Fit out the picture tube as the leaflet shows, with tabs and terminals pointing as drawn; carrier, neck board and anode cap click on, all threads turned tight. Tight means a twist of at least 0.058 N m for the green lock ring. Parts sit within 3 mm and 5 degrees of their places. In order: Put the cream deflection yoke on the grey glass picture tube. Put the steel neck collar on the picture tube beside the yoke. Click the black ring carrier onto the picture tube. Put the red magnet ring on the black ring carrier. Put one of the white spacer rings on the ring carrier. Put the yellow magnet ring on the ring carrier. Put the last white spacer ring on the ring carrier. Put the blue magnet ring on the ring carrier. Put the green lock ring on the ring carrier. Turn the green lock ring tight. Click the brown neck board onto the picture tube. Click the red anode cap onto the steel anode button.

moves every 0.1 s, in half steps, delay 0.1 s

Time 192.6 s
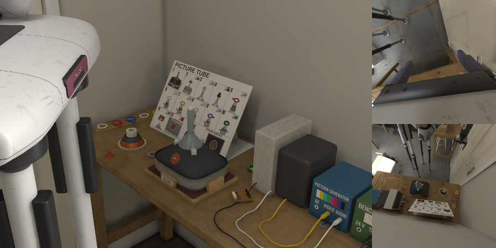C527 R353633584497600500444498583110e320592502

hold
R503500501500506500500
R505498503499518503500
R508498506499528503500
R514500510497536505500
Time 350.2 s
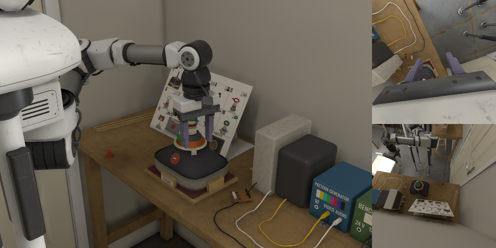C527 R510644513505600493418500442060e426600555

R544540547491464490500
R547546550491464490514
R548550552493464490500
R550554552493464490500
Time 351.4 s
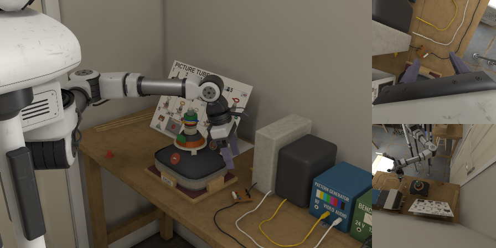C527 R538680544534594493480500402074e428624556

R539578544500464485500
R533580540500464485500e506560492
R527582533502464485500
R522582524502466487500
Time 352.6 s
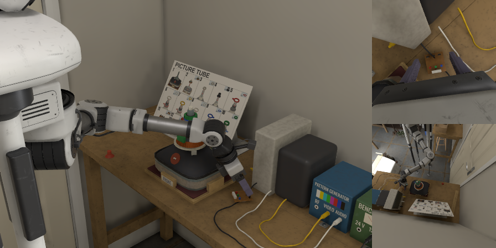C527 R547707554546588509520500402074e430643553

hold
R501498502
hold
hold
hold
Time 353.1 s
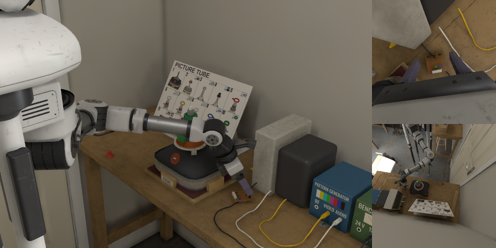C527 R547706554546588509520500402074e430642553

R499524503
R497546505
R499550504
R501534502
R500520500
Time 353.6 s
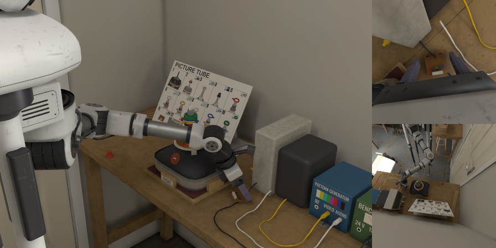C527 R547714555546588509520500402074e431646552

R500510500
R500504500
hold
R500500500500500500460
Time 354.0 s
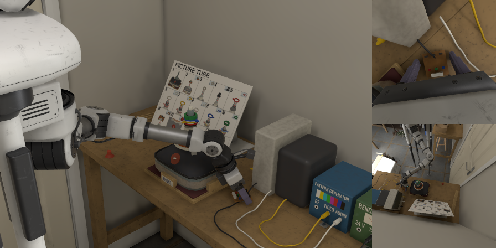C527 R547716555546588509520500402074e431647552

R500500500500500500460
R500500500500500500460
R500500500500500500460
R500500500500500500460
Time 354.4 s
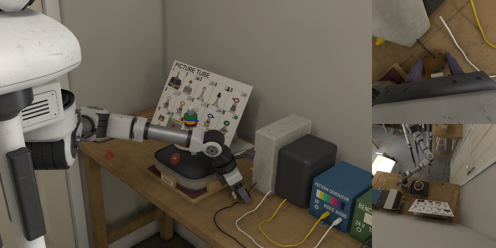C527 R547716555546588509520500402055e431647552

R500500500500500500490
R500500500500500500490
R500500500500500500490
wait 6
R500502500
hold
hold
R483488484
R465472469
R449454457499498498500
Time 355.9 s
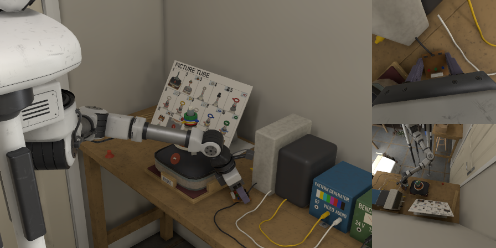C527 R543713551547588510520500402055e428646552

R440444454500494500500
R431436453500492500500
R426428456500492500500
R425420467500490500500
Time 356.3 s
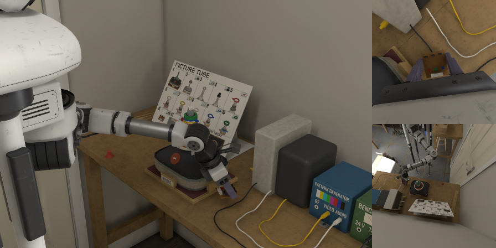C527 R531701543547588512524500403055e415642553

R426414479498488501500
R430410497499488503500
R433408513501486502500
R437408528500486500500
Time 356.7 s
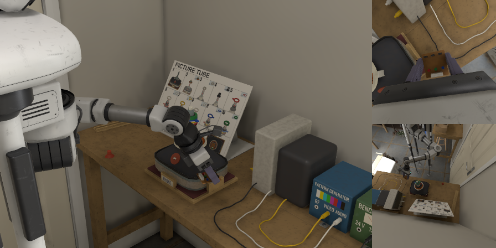C527 R517684541545588516532500405055e402633552

R444408543500484500500
R453410557500484500500
R458414566500484500500
R463418575500484500500
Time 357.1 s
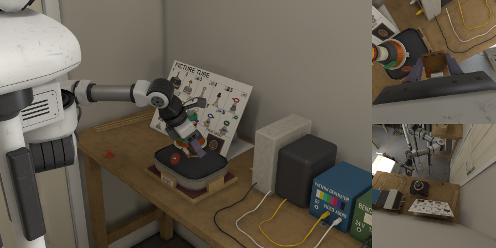C527 R506666552543588521542500409055e391623550

R466422580500484500500
R472426584500482500500
R476432589500480500500
R477440593500478500500
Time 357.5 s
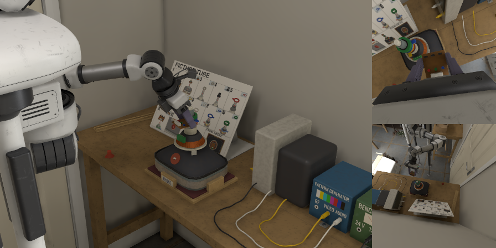C527 R500649571540588526555500416055e388616548

R477452589500478500500
R483474566500480500500
R492496540502484499500
R498504520502490499500
